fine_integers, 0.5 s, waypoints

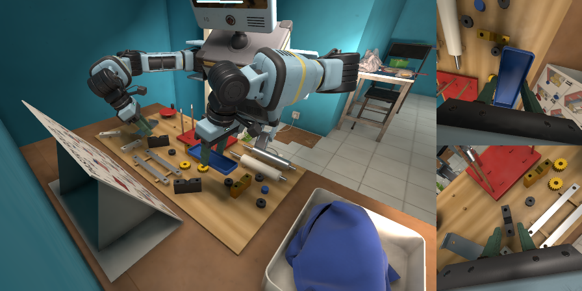R 552 -160 87, -36 34 -87, 69 72 0, 34. L 625 166 141, -4 -20 -98, 98 -18 0, 49. Base. Camera 1002 401 470, -72 -42 -55, -51 86 2
55247,-15984,8712,-9819,-24551,-2615,3430,62535,16596,14053,23095,19188,-2378,4919,0,0,0

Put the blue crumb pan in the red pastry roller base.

55242,-15987,8723,-9822,-24559,-2613,3430,48371,4542,20389,23101,19191,-2490,4290,-15,2,0
